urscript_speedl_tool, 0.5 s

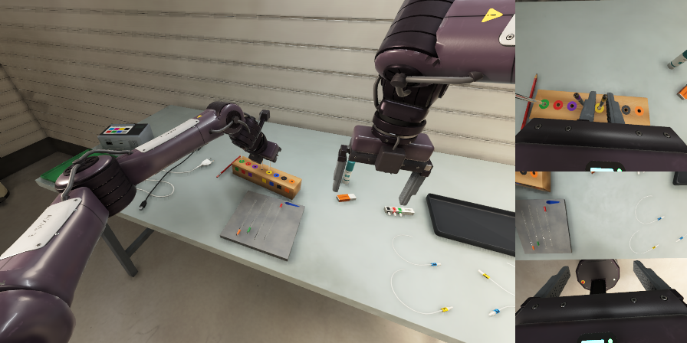R 213 298 317, 0 100 0, 95 0 -30, 110. L 43 443 635, 37 75 55, 83 0 -56, 17. Camera 1353, 0 62 78, 100 0 0

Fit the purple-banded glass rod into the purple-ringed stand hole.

speedl(in_tool([-0.001, -0.001, 0.000, 0.00, 0.00, 0.00]), a=5) # right
rq_move(0) # right
speedl(in_tool([-0.030, -0.008, -0.083, 0.00, 0.00, 0.00]), a=5) # left
rq_move(215) # left
